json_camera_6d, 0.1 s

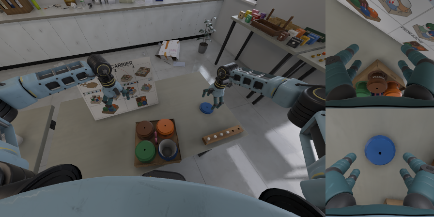R 297 -47 693, 0 55 83, 33 79 -52, 88, tips 19 -52 131, 19 52 131, -19 51 131, -19 -51 131. L -236 -37 601, 0 55 83, 63 -64 43, 79, tips 19 48 131, 19 -47 131, -19 -48 131, -19 48 131. Base. Head 6 56. Camera 632, 0 -55 -83
{"right": {"position": [0.297, -0.047, 0.693], "rotation": [0.944, -0.276, 0.182, 0.331, 0.786, -0.523], "gripper": 0.088, "thumb": [0.019, -0.052, 0.131], "index": [0.019, 0.052, 0.131], "middle": [-0.019, 0.051, 0.131], "ring": [-0.019, -0.051, 0.131]}, "left": {"position": [-0.236, -0.037, 0.601], "rotation": [-0.773, -0.527, 0.352, 0.634, -0.644, 0.428], "gripper": 0.079, "thumb": [0.019, 0.048, 0.131], "index": [0.019, -0.047, 0.131], "middle": [-0.019, -0.048, 0.131], "ring": [-0.019, 0.048, 0.131]}, "base": [0.000, 0.000, 0.000], "head": [0.100, 0.980]}

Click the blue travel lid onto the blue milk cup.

{"right": {"position": [0.296, -0.044, 0.697], "rotation": [0.944, -0.276, 0.183, 0.331, 0.786, -0.523], "gripper": 0.088, "thumb": [0.019, -0.052, 0.131], "index": [0.019, 0.052, 0.131], "middle": [-0.019, 0.052, 0.131], "ring": [-0.019, -0.052, 0.131]}, "left": {"position": [-0.236, -0.037, 0.601], "rotation": [-0.773, -0.527, 0.352, 0.634, -0.644, 0.427], "gripper": 0.079, "thumb": [0.019, 0.048, 0.131], "index": [0.019, -0.048, 0.131], "middle": [-0.019, -0.049, 0.131], "ring": [-0.019, 0.048, 0.131]}, "base": [0.000, 0.000, 0.000], "head": [0.100, 0.980]}
